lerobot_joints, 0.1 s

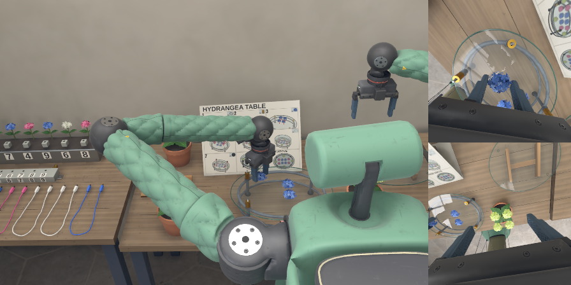R joints 111 53 -90 119 -71 99 -113, 632 -214 382, 0 0 -100, 0 -100 0, 110. L joints 107 49 -111 127 94 -77 119, 605 166 156, 0 1 -100, 68 -73 -1, 47. Torso joints 590. Camera -555 257 1168, 80 5 -59, 1 -100 -7
{"right_j1.pos": 111.4, "right_j2.pos": 53.3, "right_j3.pos": -89.9, "right_j4.pos": 119.1, "right_j5.pos": -70.7, "right_j6.pos": 98.6, "right_j7.pos": -112.7, "right_grip.pos": 100, "left_j1.pos": 107.1, "left_j2.pos": 48.9, "left_j3.pos": -111.0, "left_j4.pos": 127.1, "left_j5.pos": 93.7, "left_j6.pos": -77.3, "left_j7.pos": 118.7, "left_grip.pos": 42, "t1.pos": 589.9}

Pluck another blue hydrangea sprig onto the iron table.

{"right_j1.pos": 111.4, "right_j2.pos": 53.3, "right_j3.pos": -89.8, "right_j4.pos": 119.2, "right_j5.pos": -70.6, "right_j6.pos": 98.7, "right_j7.pos": -112.7, "right_grip.pos": 100, "left_j1.pos": 105.9, "left_j2.pos": 44.4, "left_j3.pos": -110.9, "left_j4.pos": 125.6, "left_j5.pos": 93.1, "left_j6.pos": -75.7, "left_j7.pos": 121.6, "left_grip.pos": 40, "t1.pos": 589.0}
